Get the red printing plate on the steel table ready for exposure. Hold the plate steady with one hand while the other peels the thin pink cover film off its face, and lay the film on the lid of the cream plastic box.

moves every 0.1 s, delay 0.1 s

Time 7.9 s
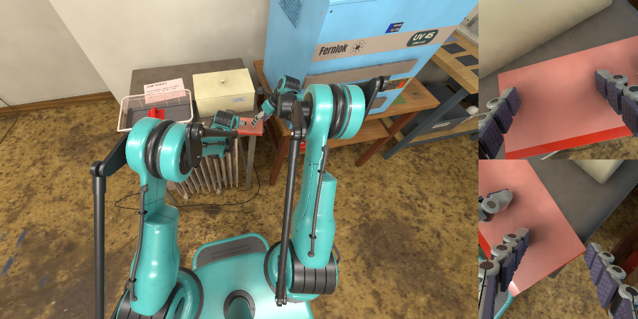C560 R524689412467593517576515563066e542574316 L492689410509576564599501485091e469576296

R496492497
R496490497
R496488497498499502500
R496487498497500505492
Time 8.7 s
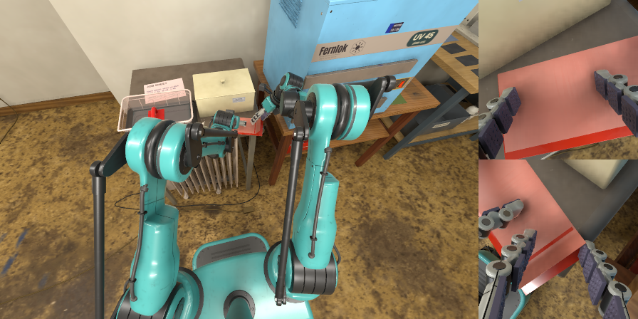C560 R523685411461591517579523557052e543572314 L492689410509576564599501485091e469576296

R501497497501519511500
R501498496501519511493
R502498496501520511500
R502498494501520511493
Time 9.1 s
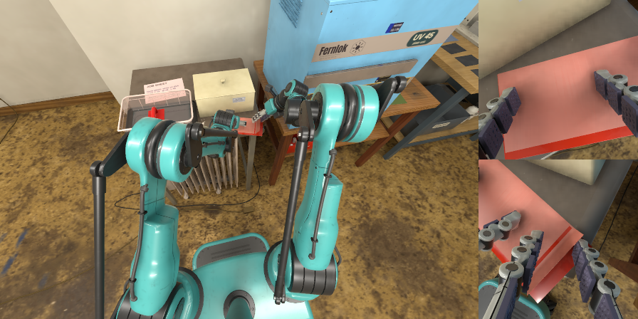C560 R523684410456585527586532540037e545570312 L492689410509576564599501485091e469576296

R502499493501520512500
R502500492502520512493
R502500492502520512500
R502500491502520512493
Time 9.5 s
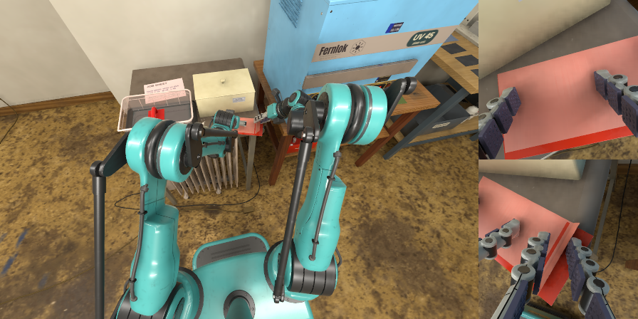C560 R524685408452579539588543521022e546569310 L492689410509576564599501485091e469576296

R502501491503520512500
R502501490503520512495
R501502489504520512500
R501502489503519511500
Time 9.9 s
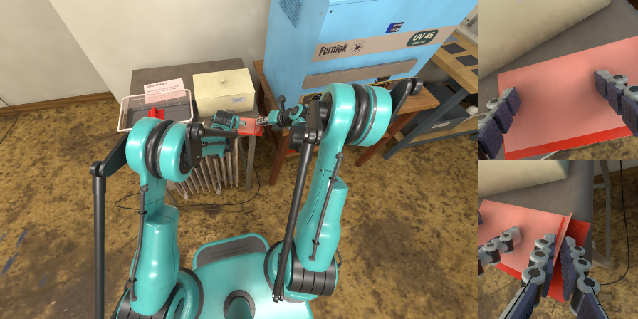C560 R525685406452571552584554503009e547568309 L492689410509576564599501485091e469576296

R501502492503514508500
hold
hold
R499499499500500500491
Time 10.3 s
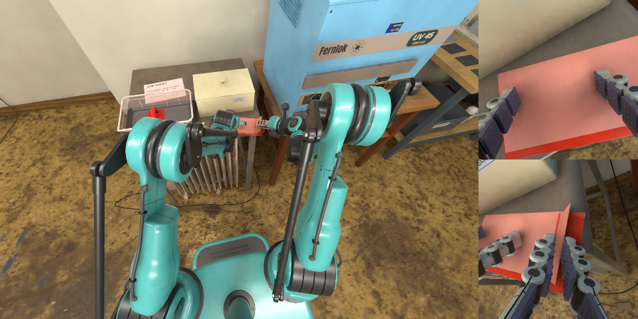C560 R525686404455565561579561493009e547568309 L492689410509576564599501485091e469576296

hold
hold
R499498499500500500500
hold
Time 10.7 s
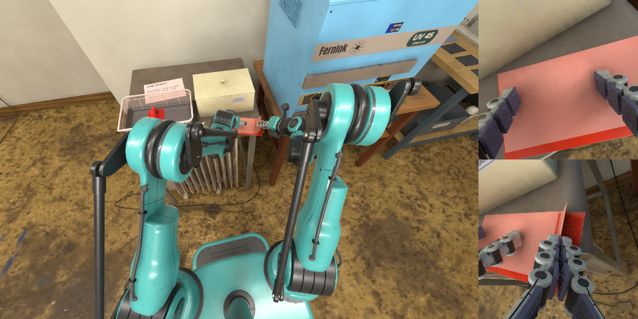C560 R525686404455566561579561493000e547568309 L492689410509576564599501485091e469576296

hold
hold
hold
L501497500499500499506
L500492499500500499500
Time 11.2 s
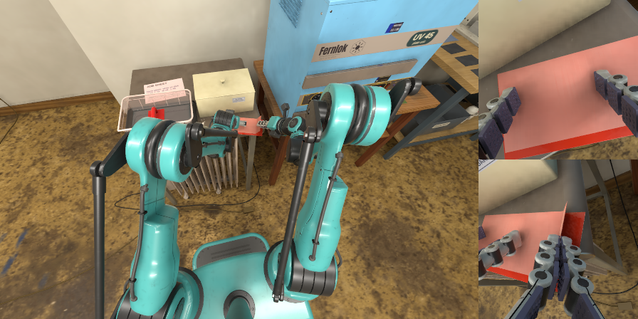C560 R525686403455566561579561493000e547568309 L492689410509576564599501485091e469576296

L493489492504499499500
R500498499 L484487482509498498460
L476490473514498498460
L472494468516497497460
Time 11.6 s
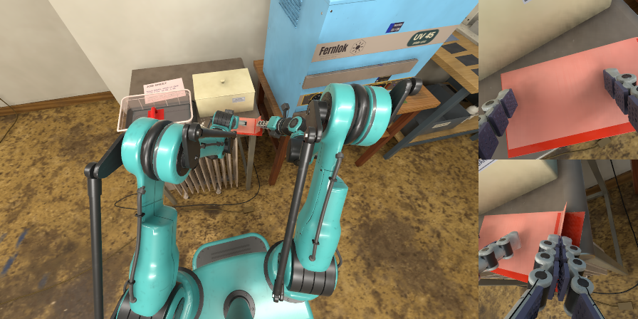C560 R525686403455566560579561493000e547568308 L491687408509574566599501485098e468573293

L472498468517497498460
L474501470515497498460
L482505478510498499474
L490507487
